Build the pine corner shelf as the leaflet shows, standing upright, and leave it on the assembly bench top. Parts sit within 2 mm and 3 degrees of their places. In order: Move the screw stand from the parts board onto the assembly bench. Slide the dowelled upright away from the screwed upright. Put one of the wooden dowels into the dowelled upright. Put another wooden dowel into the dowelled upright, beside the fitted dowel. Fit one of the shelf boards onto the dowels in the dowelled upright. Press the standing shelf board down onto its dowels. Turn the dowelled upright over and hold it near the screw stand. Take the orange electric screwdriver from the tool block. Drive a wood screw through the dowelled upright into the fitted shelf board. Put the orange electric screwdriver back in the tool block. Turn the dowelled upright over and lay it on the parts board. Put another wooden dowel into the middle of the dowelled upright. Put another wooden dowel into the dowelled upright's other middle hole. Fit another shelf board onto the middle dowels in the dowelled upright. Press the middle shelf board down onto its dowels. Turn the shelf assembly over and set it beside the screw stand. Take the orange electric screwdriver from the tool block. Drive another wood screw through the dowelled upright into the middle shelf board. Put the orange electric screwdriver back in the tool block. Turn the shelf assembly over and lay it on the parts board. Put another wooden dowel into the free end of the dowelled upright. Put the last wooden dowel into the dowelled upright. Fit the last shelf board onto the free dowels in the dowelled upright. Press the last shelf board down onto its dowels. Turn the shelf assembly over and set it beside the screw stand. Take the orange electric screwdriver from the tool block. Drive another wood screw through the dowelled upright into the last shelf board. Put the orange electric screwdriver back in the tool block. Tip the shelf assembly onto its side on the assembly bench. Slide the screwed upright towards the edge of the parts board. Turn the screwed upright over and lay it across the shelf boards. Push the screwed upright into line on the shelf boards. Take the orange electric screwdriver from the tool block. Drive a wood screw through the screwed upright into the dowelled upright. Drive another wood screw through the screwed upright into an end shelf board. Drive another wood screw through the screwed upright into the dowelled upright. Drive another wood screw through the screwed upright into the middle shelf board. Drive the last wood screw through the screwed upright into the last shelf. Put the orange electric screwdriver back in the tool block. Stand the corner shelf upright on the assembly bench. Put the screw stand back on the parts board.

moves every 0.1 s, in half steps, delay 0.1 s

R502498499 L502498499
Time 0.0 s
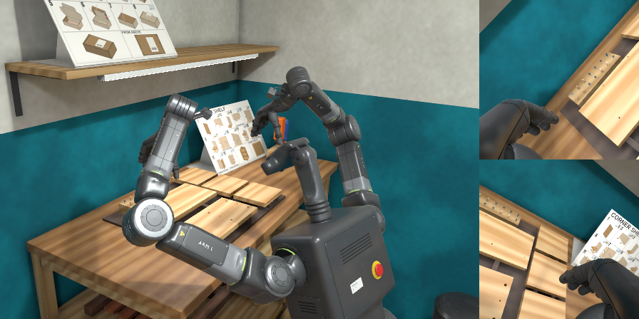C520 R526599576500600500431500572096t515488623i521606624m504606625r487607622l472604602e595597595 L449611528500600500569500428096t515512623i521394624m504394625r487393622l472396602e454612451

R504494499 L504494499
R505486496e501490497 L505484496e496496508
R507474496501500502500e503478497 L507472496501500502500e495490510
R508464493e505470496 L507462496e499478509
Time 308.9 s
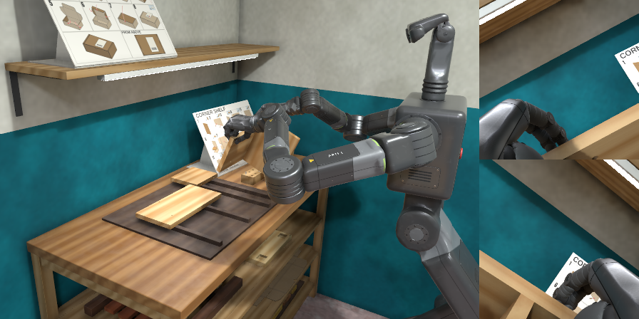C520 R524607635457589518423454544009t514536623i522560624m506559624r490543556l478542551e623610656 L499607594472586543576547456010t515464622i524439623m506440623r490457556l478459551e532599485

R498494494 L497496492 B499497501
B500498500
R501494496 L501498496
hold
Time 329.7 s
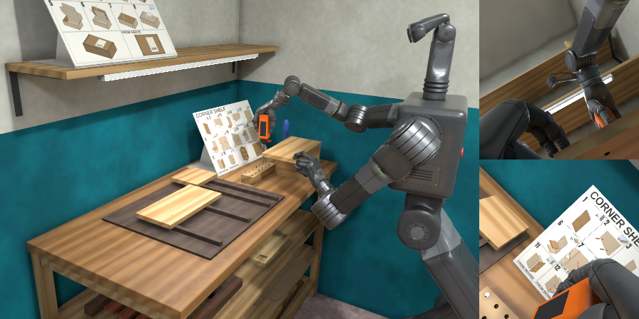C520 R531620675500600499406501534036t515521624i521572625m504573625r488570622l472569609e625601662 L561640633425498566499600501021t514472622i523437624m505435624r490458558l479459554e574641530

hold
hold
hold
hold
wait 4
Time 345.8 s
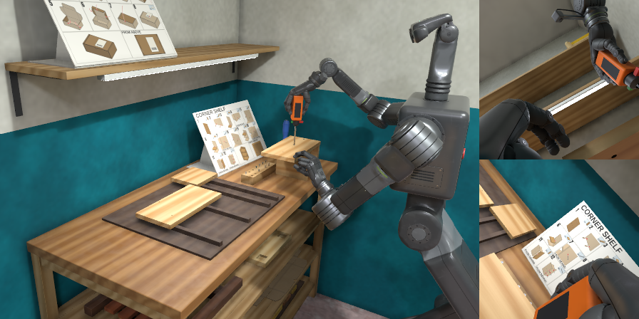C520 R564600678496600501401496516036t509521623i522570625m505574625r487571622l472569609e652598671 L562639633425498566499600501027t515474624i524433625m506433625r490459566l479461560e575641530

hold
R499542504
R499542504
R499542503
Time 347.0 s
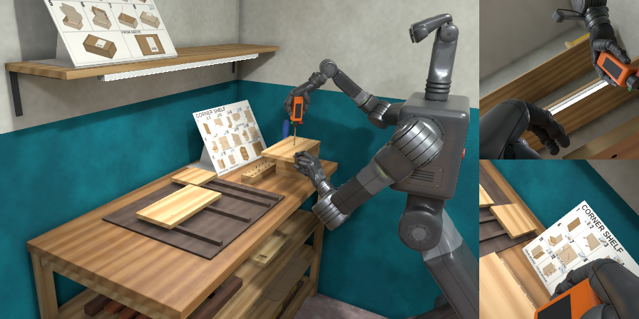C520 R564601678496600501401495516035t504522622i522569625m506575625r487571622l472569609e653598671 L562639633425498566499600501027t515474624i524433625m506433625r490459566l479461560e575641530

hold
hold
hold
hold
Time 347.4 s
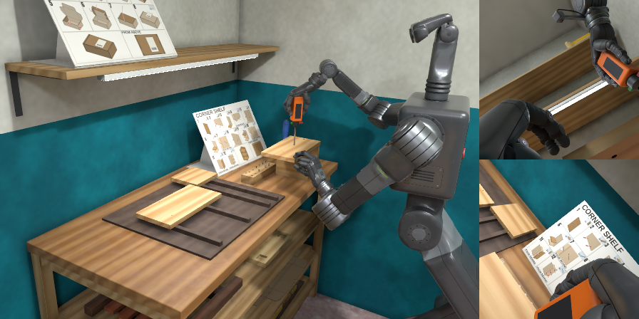C520 R564601678495600501401495516035t503521622i522569625m506575625r487571622l472569609e653599671 L562639633425498566499600501027t515474624i524433625m506433625r490459566l479461560e575641530

R501542502
R501544502
hold
R499544504
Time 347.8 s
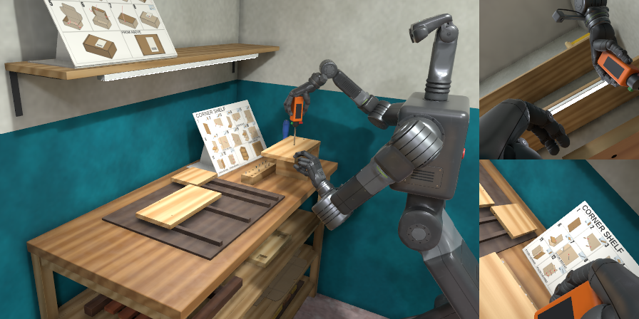C520 R564601678495600501401495516035t501522622i522568625m506575625r487571622l472569609e653599671 L562639633425498566499600501027t515474624i524433625m506433625r490459566l479461560e574641530

hold
hold
R499518504
R498488505
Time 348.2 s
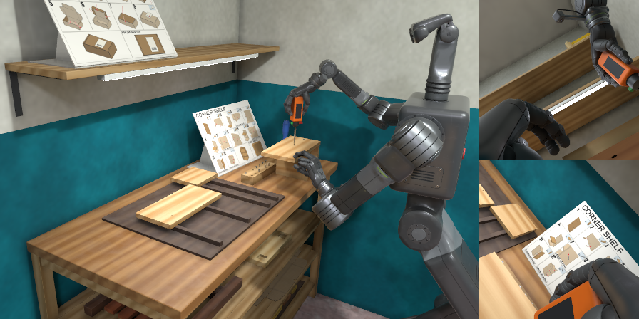C520 R564601678496600501401496516035t501522622i522568625m506575625r487571622l472569609e653599671 L562639633425498566499600501027t515474624i524433625m506433625r490459566l479461560e575641530

R495452510501508496500
R493422517501510497500t510526494r501497499
R487428542501512497500t506526493i498484495r501497499
R481454574501516497500t504525493
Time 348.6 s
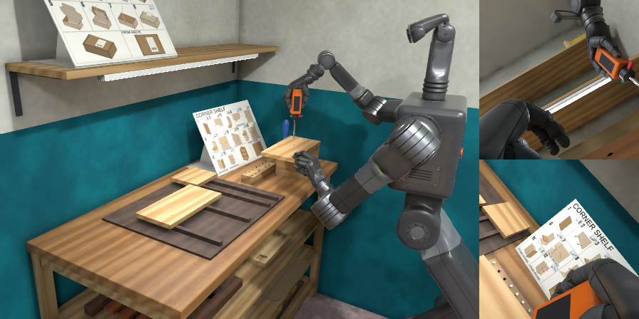C520 R563591682499600500402499520036t508521623i522570625m505575626r487569622l472569609e648594672 L561640634425498566499600501027t515474624i524433625m506433625r490459566l479461560e574641530

R479488598501518497500
R479510605502518499500t504525494i499484496
R481528599502516499500
R480536596502516499500t503525494
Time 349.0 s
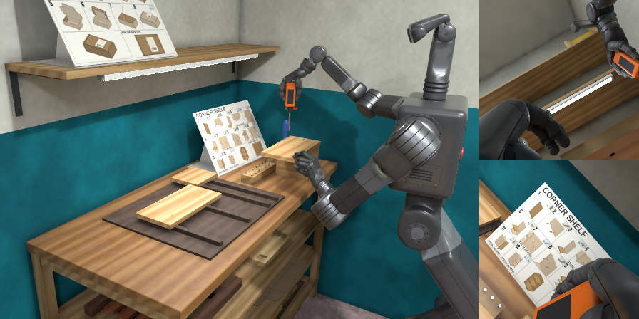C520 R558591703501600500405501532036t506521623i522570625m505575626r487569622l472569609e640587671 L561640633425498566499600501027t515474624i524433625m506433625r490459566l479461560e574641530

R482548589502516499500
R484556582504516499500
R487564566504516499500t503525493
R492570551502514499500
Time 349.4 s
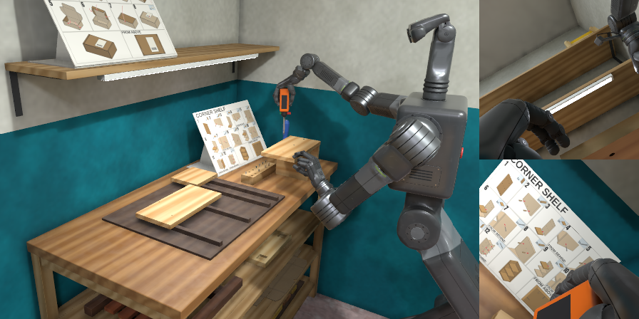C520 R555602721502600500410502543036t505521623i522570625m505575626r487569622l472569609e633583669 L561640633425498566499600501027t515474624i524433625m506433625r490459566l479461560e574641530

R498562526502508499500t502525493
R501550508502504499500
R501526497
hold
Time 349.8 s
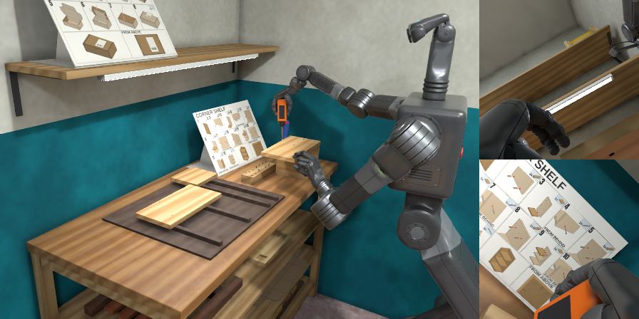C520 R554614727503600500412503548035t503522622i522569625m505575626r487570622l472569609e630586667 L561640633425498566499600501027t515474624i524433625m506433625r490459566l479461560e574641530

R502496495
Rt503524494i499486496
R501496497
hold
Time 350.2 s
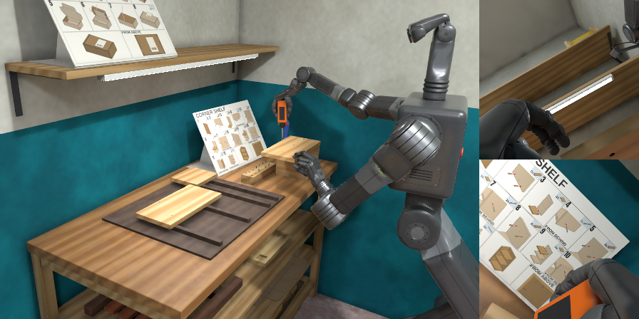C520 R554615727503600500412502548035t502522622i522569625m505575626r487570622l472569609e631587667 L561640633425498566499600501027t515474624i524433625m506433625r490459566l479461560e574641530

hold
R497500492503512503500
R496504489504524507500
R495508487504530507500t502524494m500489497
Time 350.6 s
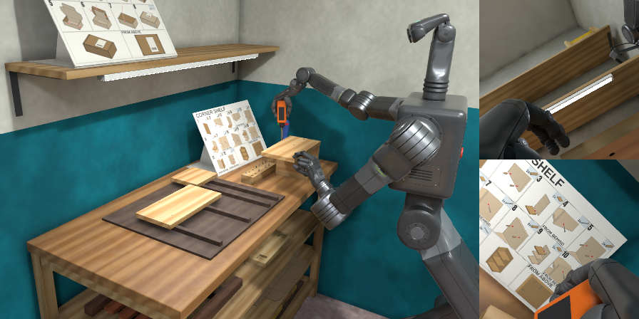C520 R553616726502600501415501553035t502522622i522569625m505575626r487570622l472569609e631588667 L561640633425498566499600501027t515474624i524433625m506433625r490459566l479461560e574641530

R494506489503530508500
R494510487502528506500
R494512489502524506500e511514501
R497516492
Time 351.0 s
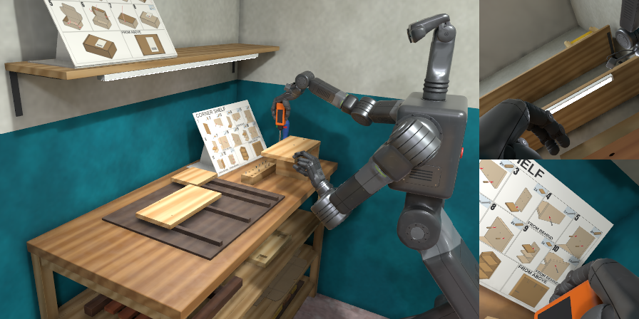C520 R552619725497600503428496569035t500522622i522568625m506575626r487570622l472569609e635594668 L561640633425498566499600501027t515474624i524433625m506433625r490459566l479461560e574641530

R501518497
R503512497500502500500
hold
hold
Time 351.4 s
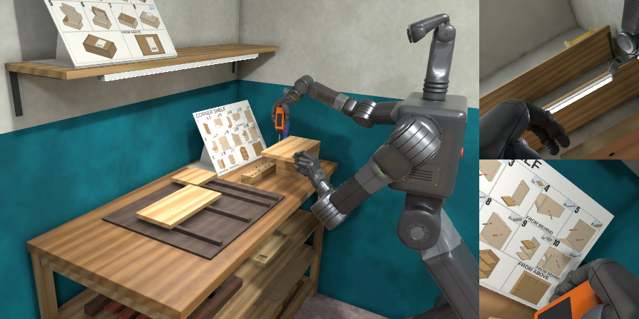C520 R552622724496600504431495572035t500522622i522568625m506575626r487570622l472569609e636597668 L561640633425498566499600501027t515474624i524433625m506433625r490459566l479461560e574641530

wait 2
R501514497
R501534497
R501544497501498497500
R501542497
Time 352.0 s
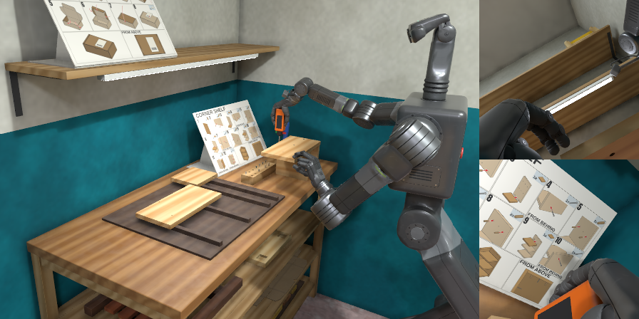C520 R552626724496600504431495572035t500522622i522568625m506575626r487570622l472569609e637598667 L561640633425498566499600501027t515474624i524433625m506433625r490459566l479461560e574641530

R501536497
R503528497
R503514497
hold
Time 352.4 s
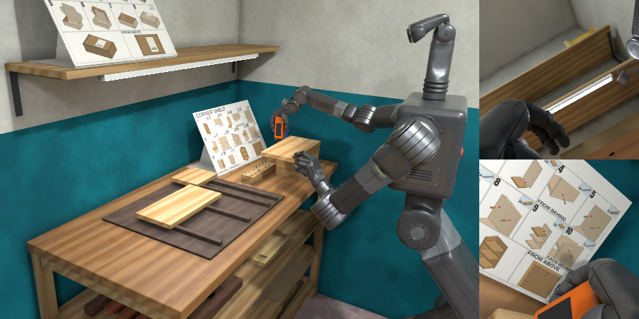C520 R552635725497600504430495571035t500522622i523568625m506575626r487570622l472569609e637602666 L561640633425498566499600501027t515474624i524433625m506433625r490459566l479461560e574641530

hold
Rt505524494i498487496r501496499
Rt504518496i498490497m499492498r501497500
Rt501506499i500497499m500497499r500499500
Rt500499500i501500500m500501500r500501500l500501500
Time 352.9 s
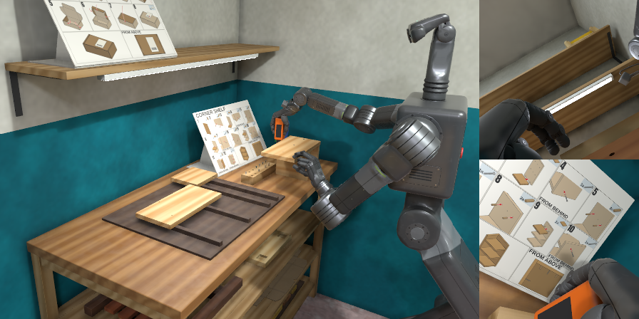C520 R552636725497600504430495571035t500521622i522568625m506575626r487571622l472569609e637602666 L561640633425498566499600501027t515474624i524433625m506433625r490459566l479461560e574641530

Rt500499500i501501500m500501500l500502500
Rt500498500i500502500m500502500r500502500l500503500
Rt500498500i500502500m500502500r500503500l500503500
Rt502495501i499507500m500505500r500508500l500507500
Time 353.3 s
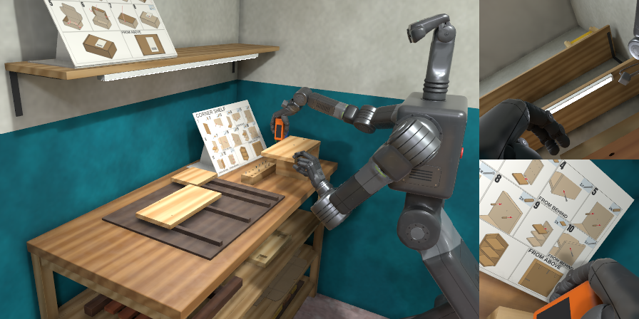C520 R552636725497600504430495572040t500519622i523571625m506578626r487572622l472571609e637602666 L561640633425498566499600501027t515474624i524433625m506433625r490459566l479461560e574641530

Rt508490501i499513500m499509499r501512499l501512500
Rt511489502i499514500m498510499r501512499l500515500
Rt510492501i499509500m498505499
Rt507497501i499504500m499501500l500505500
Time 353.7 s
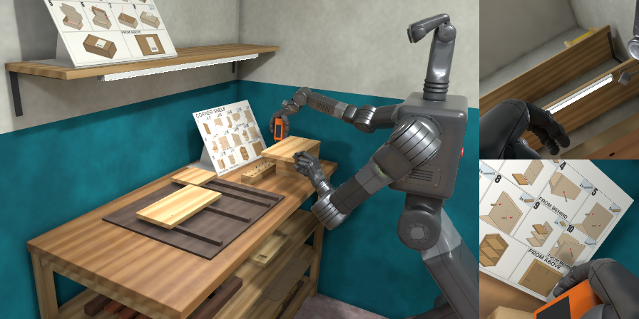C520 R552636725497600504430495572061t509509624i522584626m505587625r487585621l472585609e637602666 L561640633425498566499600501027t515474624i524433625m506433625r490459566l479461560e574641530

hold
Rt503500500m500499500l500501500
Rl500501500
Rt501500500
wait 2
R501494497
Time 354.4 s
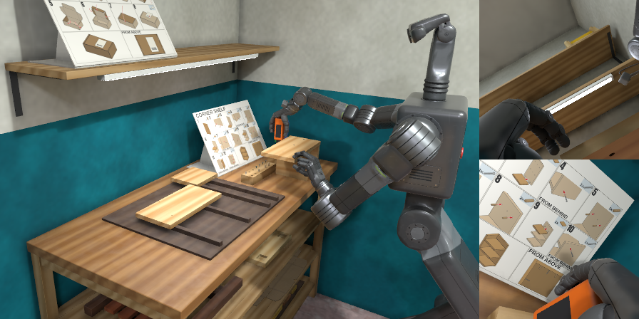C520 R552636725497600504430495572064t515507624i521586626m504586625r487587621l472589609e637602666 L561640633425498566499600501027t515474624i524433625m506433625r490459566l479461560e574641530

R501492496
R501482496
R501470497
R501452497
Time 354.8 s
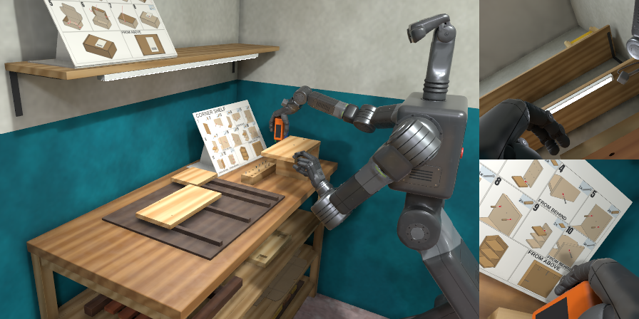C520 R552633724497600504430495572064t515507624i521586626m504586625r487587621l472589609e637602667 L561640633425498566499600501027t515474624i524433625m506433625r490459566l479461560e574641530

R501440497
R501426497
R501422497
R501426496
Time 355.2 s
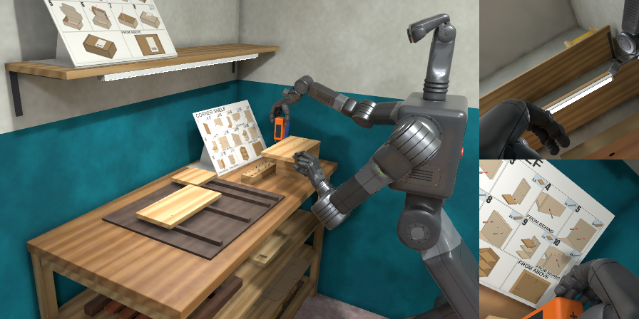C520 R552621725497600504430495572064t515507624i521586626m504586625r487587621l472589609e636597667 L561640633425498566499600501027t515474624i524433625m506433625r490459566l479461560e574641530

R501438496
R501462496
R501484497
hold
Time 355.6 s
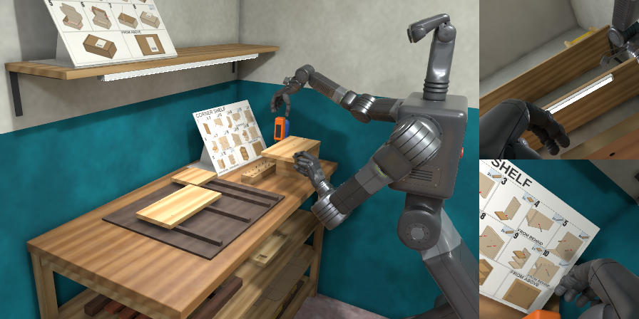C520 R552611724497600504430495572064t515507624i521586626m504586625r487587621l472589609e633591668 L561640633425498566499600501027t515474624i524433625m506433625r490459566l479461560e574641530

hold
hold
Rt500498500i500503500m500501500r500499500
Rt500492501i501510501m500506501r500485496l501492501
Rt500485500i502512501m501513501r501460478l504470496
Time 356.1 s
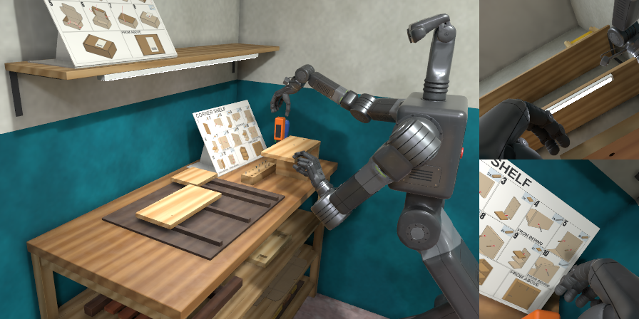C520 R552611724497600504430495571066t515507624i521588626m504587625r487586621l472589609e633591668 L561640633425498566499600501027t515474624i524433625m506433625r490459566l479461560e574641530

Rt500483499i502516499m502517500r502458459l507451475
Ri502510498m502514499r503470455l505460456
Rr502490469l503481459
Rr500498487l500500476
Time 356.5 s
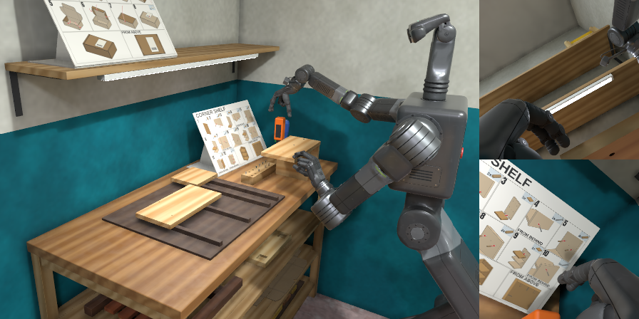C520 R552611724497600504430495572096t515489623i524605625m506605626r490540577l479537577e633591668 L561640633425498566499600501027t515474624i524433625m506433625r490459566l479461560e574641530

Rr500500496l501501492
R501492496t500507501i500498501m500497500r500501496l500501495
R503472490501500502500t500513501i500492501m500491500
R509452482503500503500t500515501i500489501m500488500l500500498
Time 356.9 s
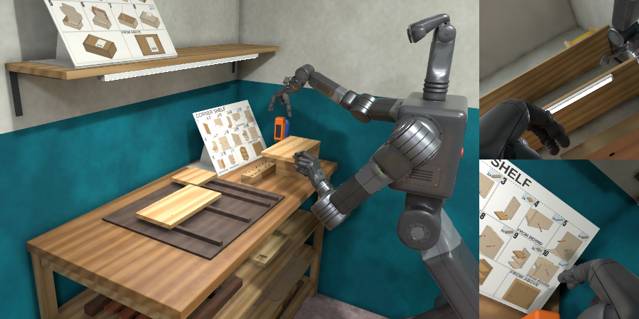C520 R552610724497600504430495572096t515492624i524604625m506605625r490540568l479539561e633591668 L561640633425498566499600501027t515474624i524433625m506433625r490459566l479461560e574641530

R527458457506500506500t500513500i500490500m500488500e548510515
R544476430510500509500t500513500m500488500e583530520
R555494414510500511500t500514500i500493499m500488500
R558500404511498513500t500510500i500490500m500488500
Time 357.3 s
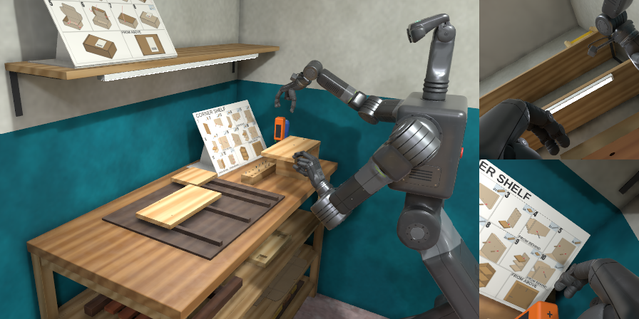C520 R558603715492599510431487571066t515509624i524592626m506589625r490540566l478539560e643593671 L561640633425498566499600501027t515474624i524433625m506433625r490459566l479461560e574641530

R560502399511498513500t500506500i500489500m500488500
R560502399511498513500t500503500i500489500m500490500
R561508401514498516500i500490500m500495500
R561514407517498519500t500502500i500495500m500497500
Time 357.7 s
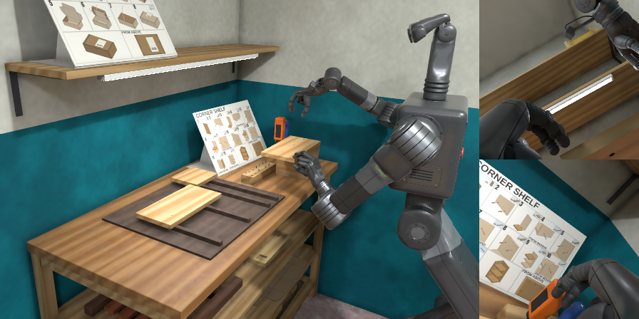C520 R570604695481596519432473568044t515518624i524579626m506575625r490540566l478539560e663599672 L561640633425498566499600501027t515474624i524433625m506433625r490459566l479461560e574641530

R555522426519496525500m500498500
R547528446520494529500t501515498i499493499m500492498r500500498l500500498
R539534466520492529500t500502500i500498500m500499500r500500499l501500500
R532536476520490529500t500499500m500502500r500500501
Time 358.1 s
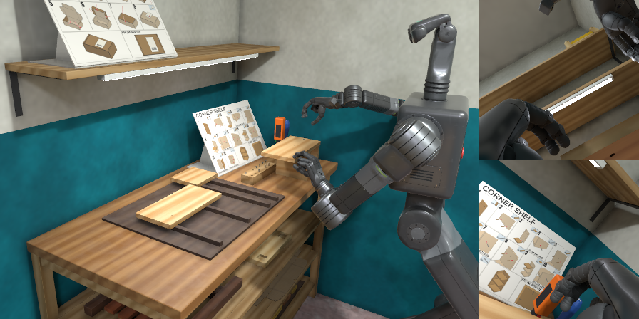C520 R580609682463587532438451561030t515525624i523572625m506570624r490540565l478539559e687594670 L561640633425498566499600501027t515474624i524433625m506433625r490459566l479461560e574641530

R525538481520490529500m500504501r500500501l500500501
R521540482520490529500
R523542486520490529500
R523540488521490531500
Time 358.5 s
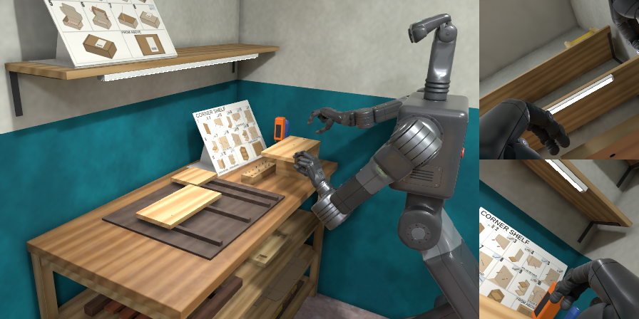C520 R585617679444572541446430548037t515521624i524573626m506573625r490540566l478539560e698578668 L561640633425498566499600501027t515474624i524433625m506433625r490459566l479461560e574641530

R523538488523492530500
R523538488521492531500
R523538488521492531500
R523538488523490530500
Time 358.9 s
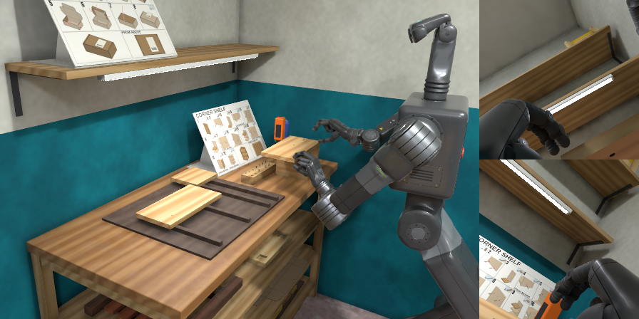C520 R590625677428551547461414533037t515521624i524573626m506573625r490540566l478539560e699581667 L561640633425498566499600501027t515474624i524433625m506433625r490459566l479461560e574641530

R523540488523490530500
R521540488523492530500
R521540488523492530500e499576479
R522540490523492530500
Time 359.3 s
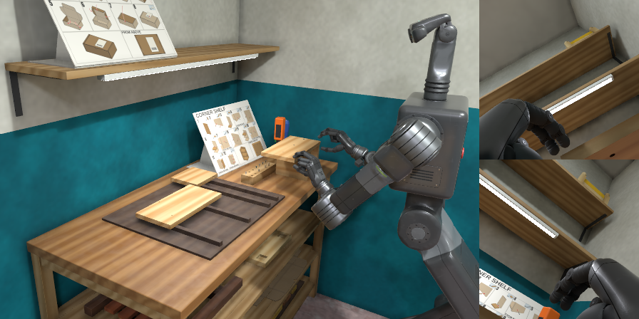C520 R595633675416525548480403516037t515521624i524573626m506573625r490540566l478539560e701596664 L561640633425498566499600501027t515474624i524433625m506433625r490459566l479461560e574641530

R511536494520492529500
R498534501517492526500
R478522510512494517500
R463508517506498506500
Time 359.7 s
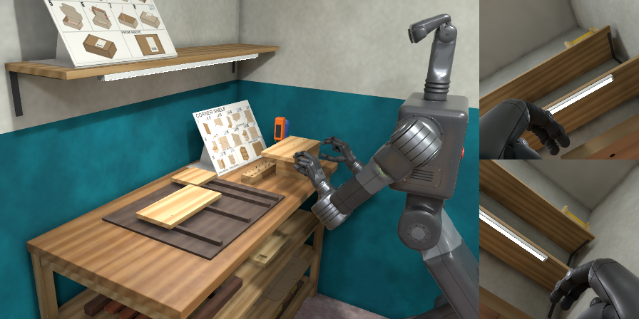C520 R597640674411502545499400502037t515521624i524573626m506573625r490540566l478539560e698612658 L561640633425498566499600501027t515474624i524433625m506433625r490459566l479461560e574641530

R467500514
hold
hold
hold
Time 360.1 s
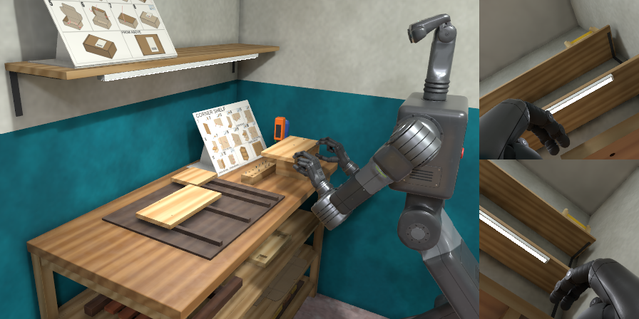C520 R591640677411499545501400500037t515521624i524573626m506573625r490540566l478539560e694618657 L561640633425498566499600501027t515474624i524433625m506433625r490459566l479461560e574641530

hold
hold
R497498499
R498500501
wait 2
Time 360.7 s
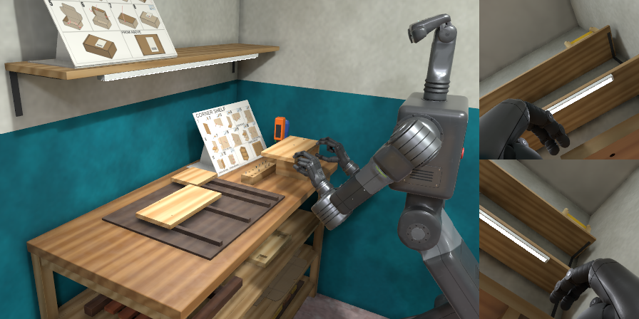C520 R592640677411500545500400500037t515521624i524573626m506573625r490540566l478539560e694618657 L561640633425498566499600501027t515474624i524433625m506433625r490459566l479461560e574641530

hold
R485496505 L492498509500502500500
R470496512 L488498519499502498500
R462496517 L485498524499502498500
R463498515500498500500 L484498522497502499500
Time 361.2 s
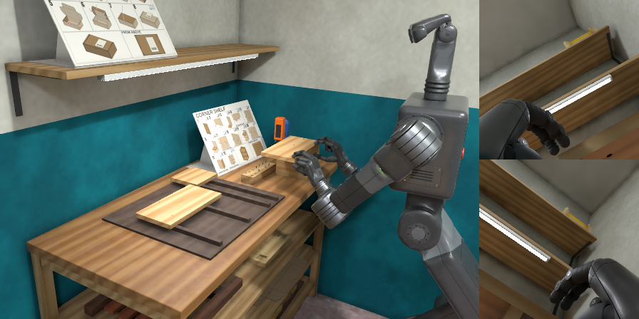C520 R589640678411500545500400500037t515521624i524573626m506573625r490540566l478539560e693619657 L560640635425498566499600501027t515474624i524433625m506433625r490459566l479461560e574640532

R468496513 L486498520497502499500
R474496511 L488498515499502498500
R485496505 L494498508
L498498501
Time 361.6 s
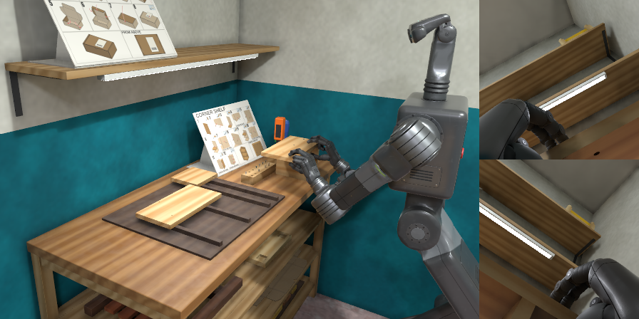C520 R582640682410499544501400500037t515521624i524573626m506573625r490540566l478539560e688622657 L558640640426500567500600500027t515474624i524433625m506433625r490459566l479461560e575638535

hold
hold
Rt500503500i500496500m500497500 Lt500498500i500502500m500502500
Rt500505500i500494500m500495500 Lt500496500i500504500m500504500
